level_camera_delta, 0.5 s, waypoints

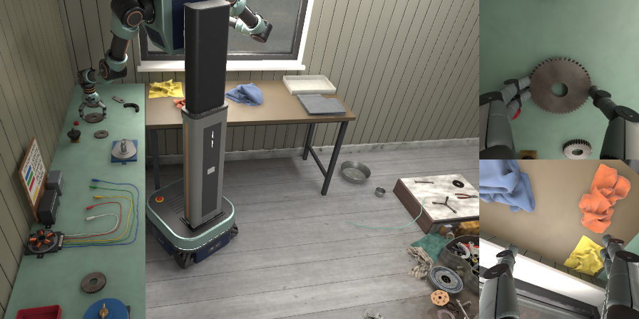R -118 852 2061, 0 100 0, -74 0 -67, 126, tips 0 -75 146, 12 74 147, -12 74 147. L -705 1107 1728, -1 100 0, 98 1 19, 89, tips 0 55 146, 12 -51 147, -12 -52 147. Base. Camera 1123, 5 61 79, 100 -8 0

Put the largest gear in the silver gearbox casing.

R500500500500500500500 L505487496500500499485t500475498i500521499m500521499 B500500500
